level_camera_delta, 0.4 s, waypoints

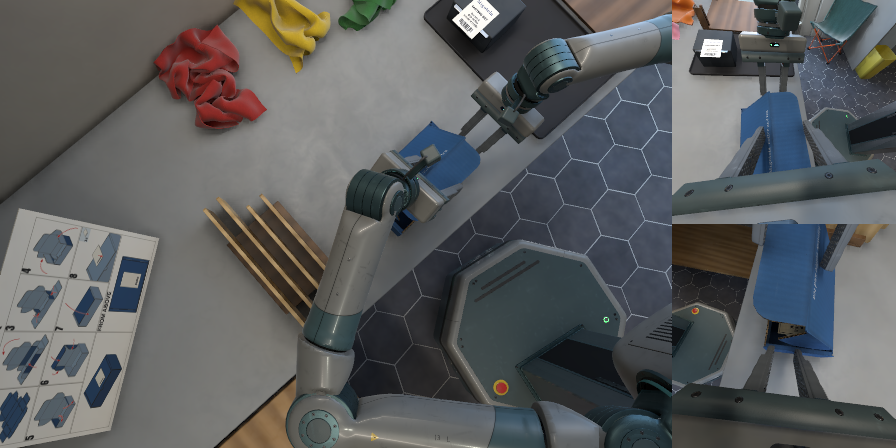R 280 1025 271, -31 90 -29, -69 0 73, 36. L 201 925 187, 55 79 28, 67 -21 -71, 71. Base. Camera 1858, 0 99 10, 100 0 0

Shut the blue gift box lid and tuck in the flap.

R502520499502500497501 L501507498501500502489 B500500500
